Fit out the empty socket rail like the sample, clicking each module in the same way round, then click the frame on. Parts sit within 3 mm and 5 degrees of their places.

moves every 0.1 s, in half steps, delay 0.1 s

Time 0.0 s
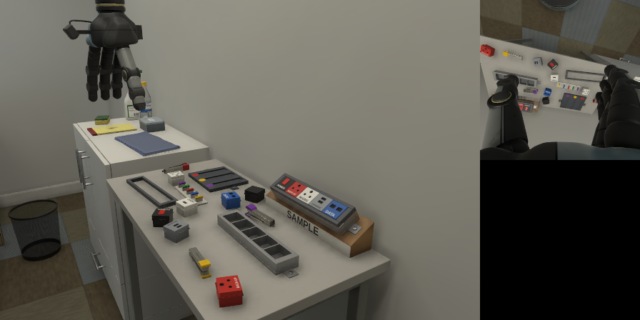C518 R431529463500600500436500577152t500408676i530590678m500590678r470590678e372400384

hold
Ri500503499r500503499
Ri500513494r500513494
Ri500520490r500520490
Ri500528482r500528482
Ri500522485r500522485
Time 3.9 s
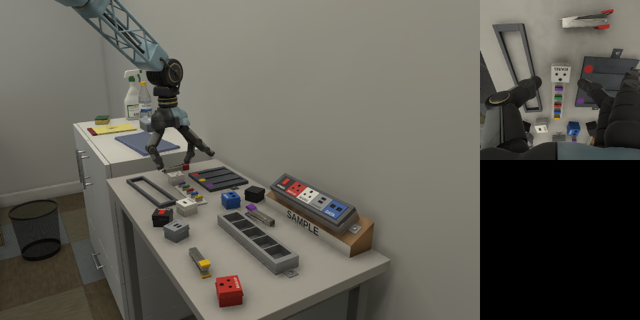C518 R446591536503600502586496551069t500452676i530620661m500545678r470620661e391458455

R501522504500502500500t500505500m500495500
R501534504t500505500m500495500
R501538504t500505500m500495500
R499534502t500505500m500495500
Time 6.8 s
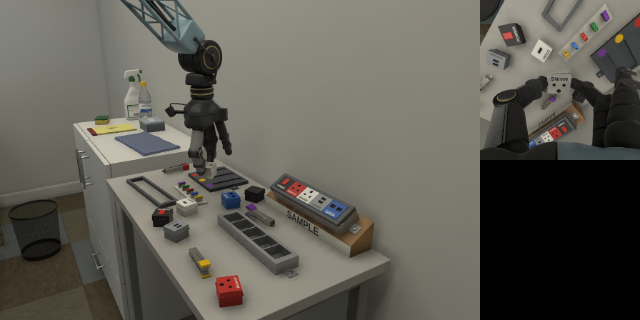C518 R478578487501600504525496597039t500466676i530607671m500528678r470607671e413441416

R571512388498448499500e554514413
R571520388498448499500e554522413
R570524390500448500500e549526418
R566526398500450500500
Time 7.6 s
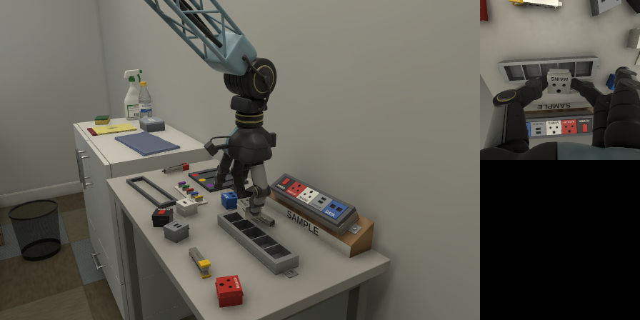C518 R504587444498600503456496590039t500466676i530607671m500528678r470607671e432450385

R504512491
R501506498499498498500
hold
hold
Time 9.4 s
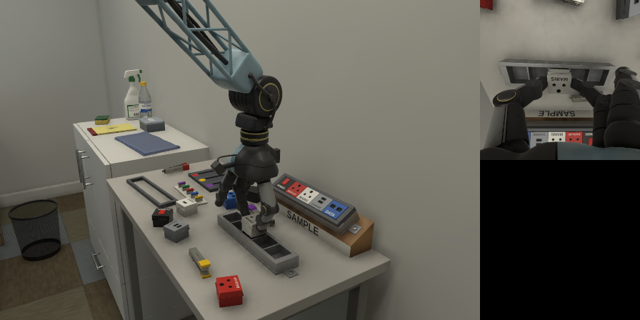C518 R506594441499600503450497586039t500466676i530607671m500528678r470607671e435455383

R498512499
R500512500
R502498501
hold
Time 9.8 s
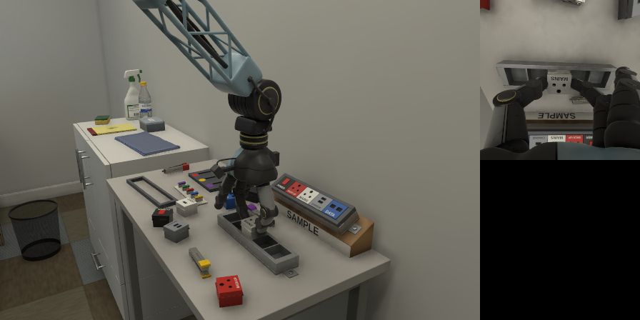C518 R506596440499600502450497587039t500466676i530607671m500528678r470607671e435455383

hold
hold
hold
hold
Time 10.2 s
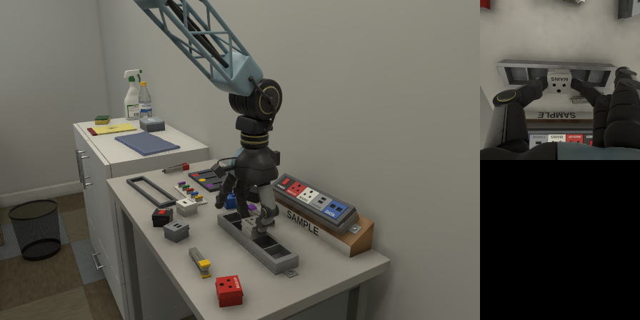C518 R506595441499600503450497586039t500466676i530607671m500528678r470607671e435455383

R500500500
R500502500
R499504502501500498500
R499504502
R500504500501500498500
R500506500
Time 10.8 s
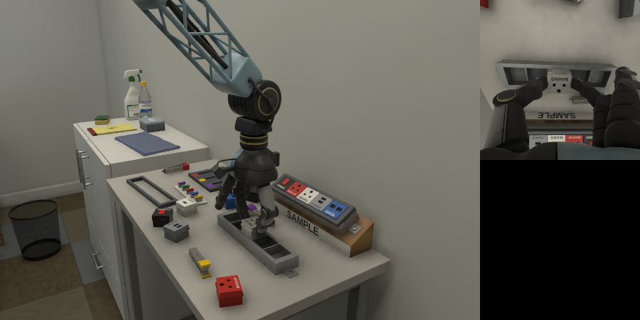C518 R506596441499600503450497586039t500466676i530607671m500528678r470607671e435455384

R500510500
R500510500
R500508500
R500508500
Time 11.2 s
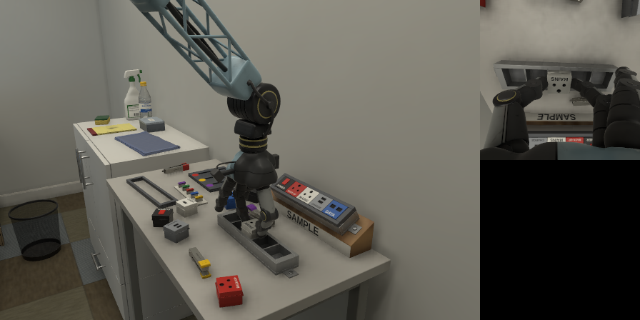C518 R506598441500600503450497586039t500466676i530607671m500528678r470607671e436456384

R500508500
R500508500
R500506500
R500506500
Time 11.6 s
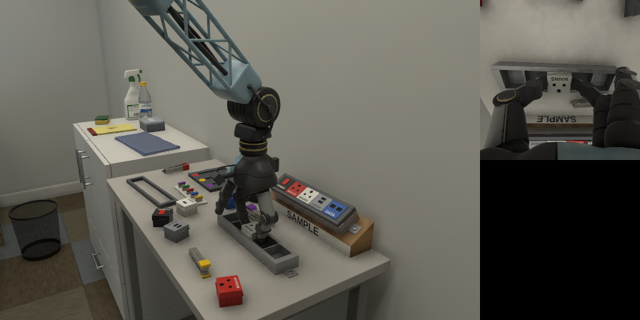C518 R506600441500600503450497586039t500466676i530607671m500528678r470607671e436457384

hold
R500500500
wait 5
Rt500515496i500499500m500478493
R500498500t500506499m500490498
Rt500499500i500501500m500500501
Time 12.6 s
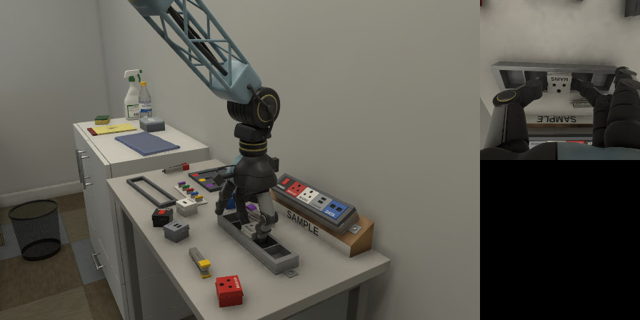C518 R506600441500600503450497586039t500466676i530606671m500529678r470607671e436457384

R500498500m500501500
R500498500t500499500
R500494500m500500499
R500486500t500498499m500501499
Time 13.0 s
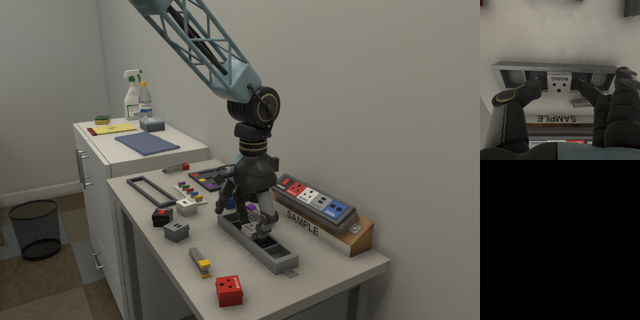C518 R506599441500600503450497586043t500464676i530607671m500531678r470607671e436457384

R501476498t500494500i500504497m500507500r500504497
R504472493498500499500t500492500i500510493m500509500r500510493
R510474486496500499500t500495500i500513490m500507500r500514490
R516486479494500498500t500499500m500503500
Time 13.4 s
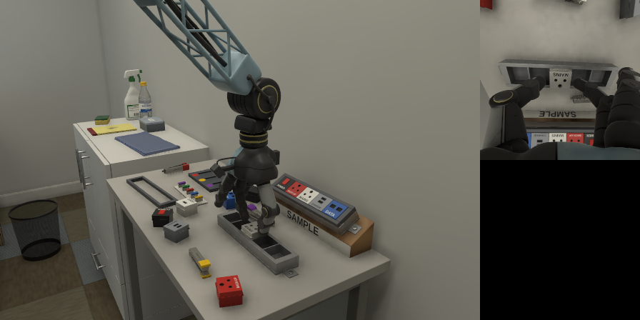C518 R507594440500600502450498586055t500459676i530613667m500537678r470613667e435454383

R520496472492500498500i500505495r500506495
R517504474494500498500i500508493r500505496
R513510481494500498500i500509492r500505496
R507520489r500505496
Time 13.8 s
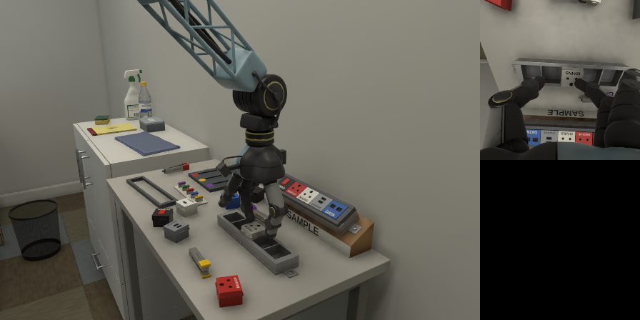C518 R510594435501600498450502586057t500459676i530619662m500539678r470621660e435454383

R502528499i500505496
R500530500
R501536496i500501499
R501536496m500502503
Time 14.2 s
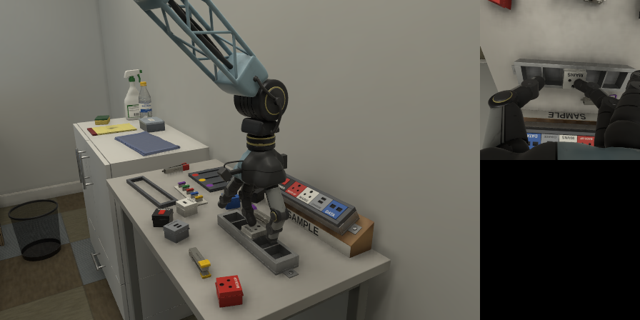C518 R510596435501600498449502586055t500459676i530625657m500537675r470624657e436456384

R502538494
Rm500503505
Rm500504506
Rm500504507
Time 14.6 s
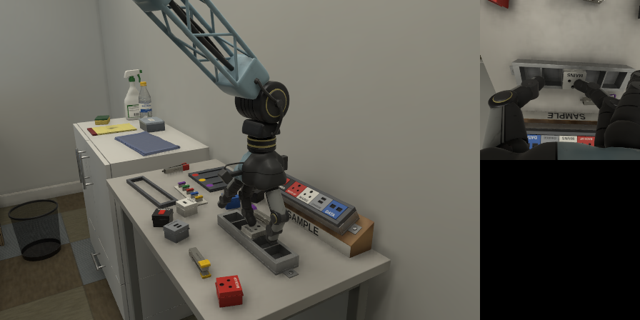C518 R510596434500600500449500586055t500459676i530625657m500537674r470625657e437457382

Rm500505508
Rt500497500m500509508
R501530496t500496500m500512507
R499520498m500513506
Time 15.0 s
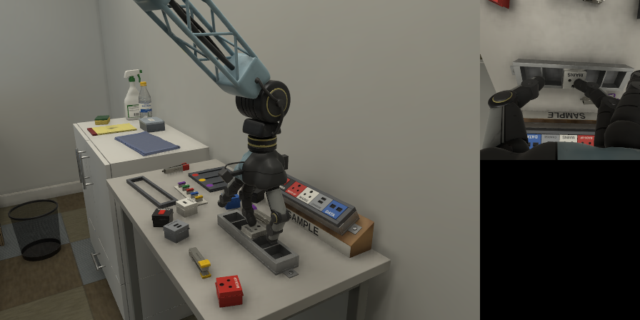C518 R511596434500600501449499586056t500458676i530625657m500537676r470625657e437457382

R491492504m500514506
R476462512493502496500m500514505
R442442532495508497500m500512502
R413436547497516497500m500497497
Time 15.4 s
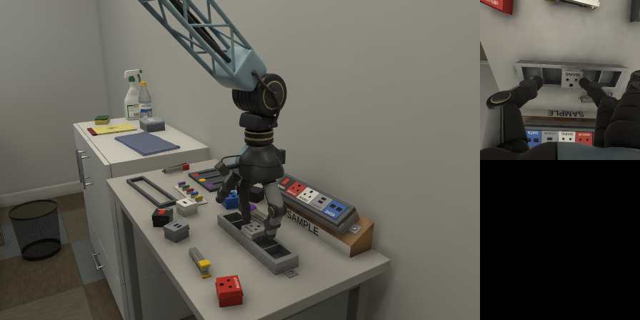C518 R508591435501600499451502587072t500455676i530624657m500550683r470625657e434453382

R394456557500524500500m500493496
R390474558501528502500m500492496
R388488557503532503500
R385496559503534503500
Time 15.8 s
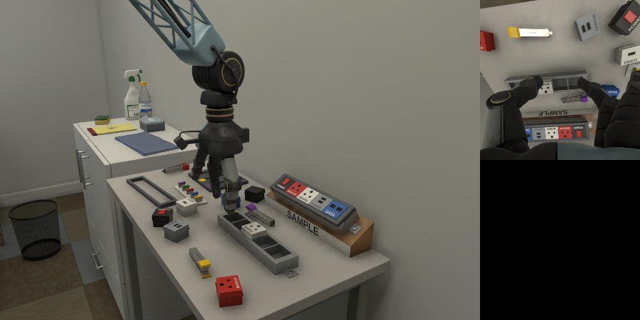C518 R486583447501600499467501594065t500455676i530624657m500544679r470625657e422438390

R385504559503534503500
R388510557503534503500
R395518555504532501500
R404526549504530501500
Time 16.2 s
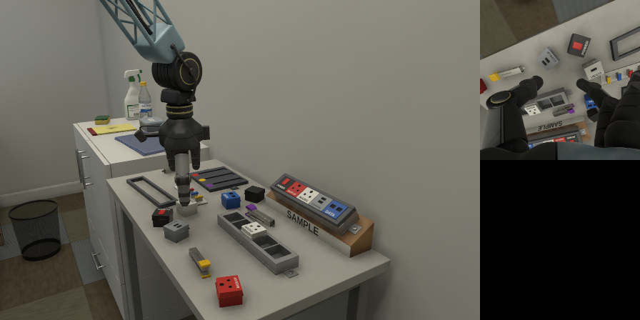C518 R463584459500600502491498600064t500455676i530624657m500543678r470625657e412430400

R426530538502524501500
R450530524501516502500
R476522514501508502500
R493514504
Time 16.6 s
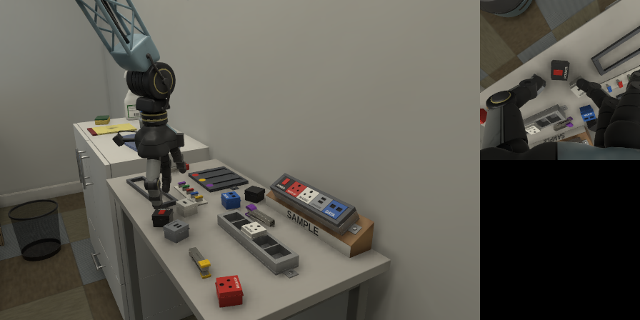C518 R449590466500600503507497600064t500455676i530624657m500543678r470625657e405429409

R498506499
R498502499500500500500
hold
R500500500
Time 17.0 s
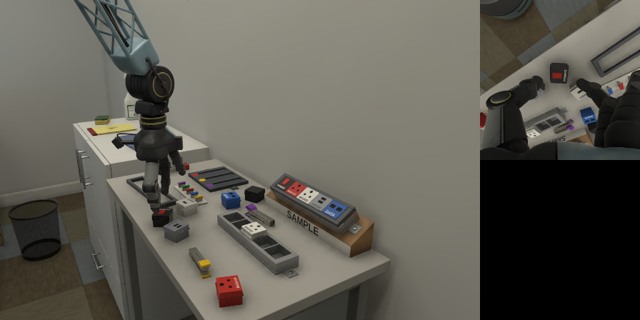C518 R449591467500600503507497600064t500455676i530624657m500543678r470625657e406430410

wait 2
R500512500t500503500m500497500
R500526500t500505500m500495500
R500538500
R499540502t500505500m500495500
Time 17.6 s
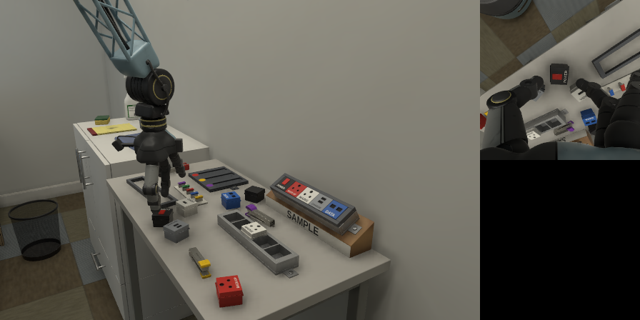C518 R449593466500600503507497600061t500457676i530624657m500541678r470625657e407431411

R500536500t500505500m500495500
R500528500t500505500m500495500
R502518501t500505500m500495500
R500510500t500505500m500495500
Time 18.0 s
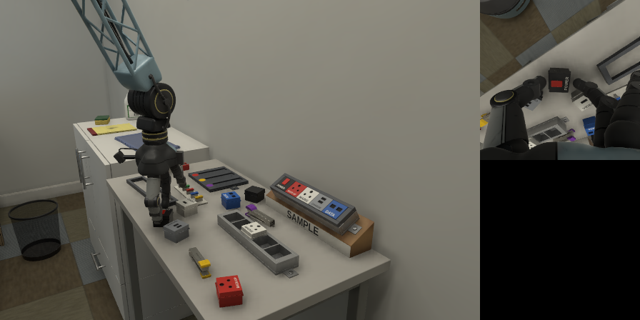C518 R449601467500600503507497600050t500462676i530624657m500535678r470625657e410436414

Rt500505500m500495500
Rt500505500m500495500
Rt500500501m500499500
Rt500504499i500498502m500492498r500498502
Ri500496503r500496504
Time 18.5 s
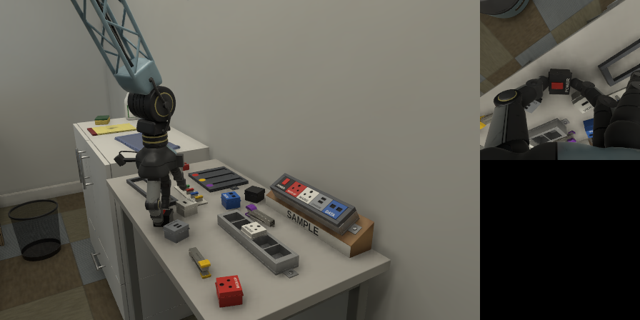C518 R449602467500600503507497600041t500467676i530624657m500530678r470625657e410437415

Rt500506499m500491498
Rt500506499i500497503
R500498500i500495504r500498502
R501492498
R504478499500496500500i500497503
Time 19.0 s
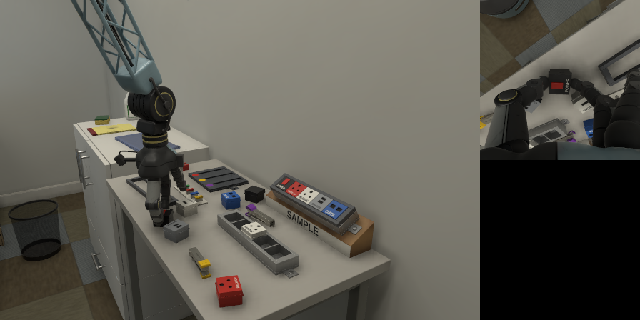C518 R449602467500600503507497600038t500468676i530620661m500529678r470621661e410436415

R511464499500490500500i500498501
R521456497500472500500
R532456496500456500500
R543460495500440500500
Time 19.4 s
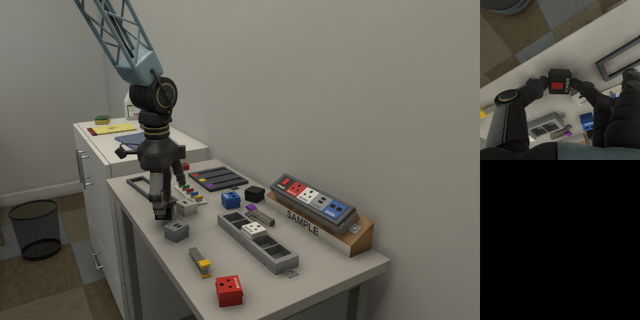C518 R451596466500600503498497600038t500468676i530615665m500529678r470619662e410433410

R547466494500432500500
R552472493502428501500
R554476491502426501500
R558482492500426500500
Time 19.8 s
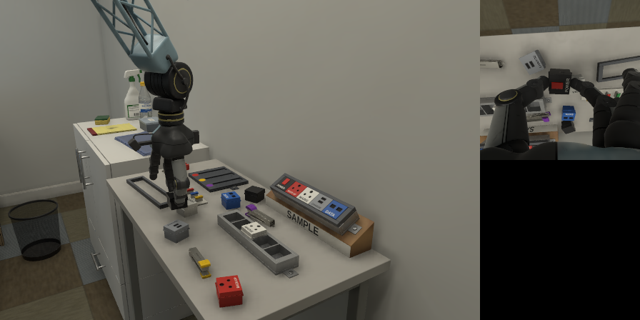C518 R460588465499600503453497588038t500468676i530615664m500529678r470619662e416434400

R558486492500426500500
R558490492501428498500
R558492491502428499500
R560496493502428501500
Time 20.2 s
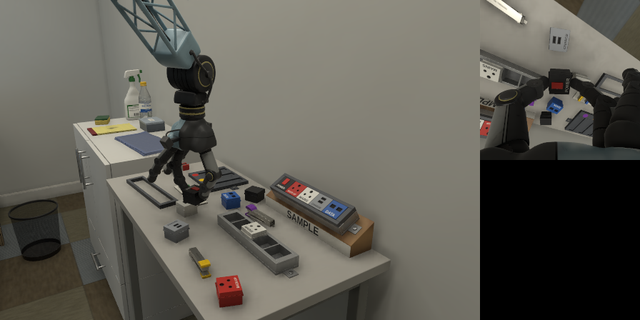C518 R472585463497600502415497552038t500468676i530615664m500529678r470619662e424441390

R560500493500426500500
R558504492501426498500
R555508494501428498500
R553514493501430498500e535554476
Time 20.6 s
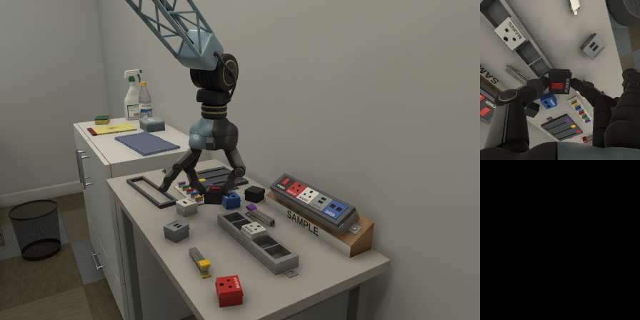C518 R484585462496600501400496502038t500468676i530615664m500529678r470619662e432450383

R547520494501434498500
R532522496501448498500
R519520499501464498500
R508516500500480500500
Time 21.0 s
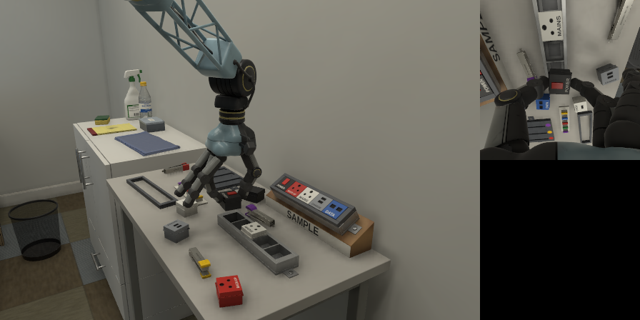C518 R494588460496600499410496457038t500468676i530615664m500529678r470619662e439461380

R502508499500492500500
hold
hold
hold
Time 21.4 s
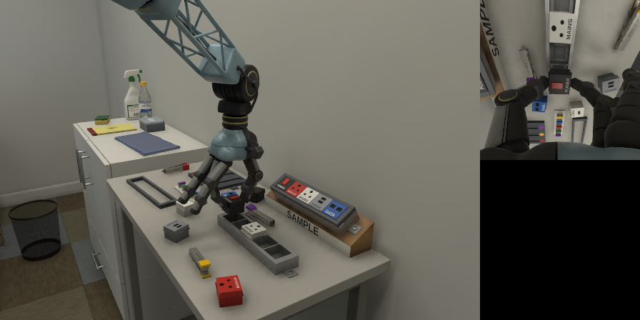C518 R495591460497600499414496449038t500468676i530615664m500529678r470619662e440463379

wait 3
R502502501
R504502499
R504504499
R502504499
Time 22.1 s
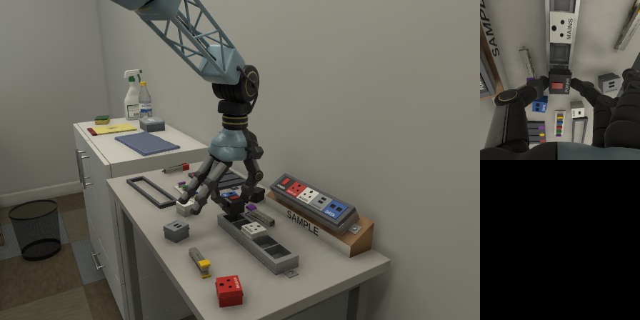C518 R495591460497600499414496449038t500468676i530615664m500529678r470619662e440463380

R500508500
R500510500
R500510500
R500510500
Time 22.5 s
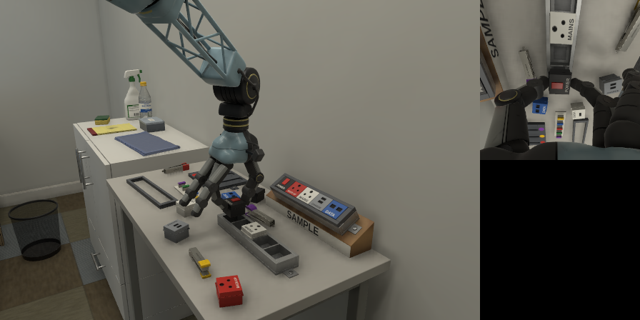C518 R495593460497600499414496449038t500468676i530615664m500529678r470619662e441464380

R500510500
R500510500
R500510500
R500510500
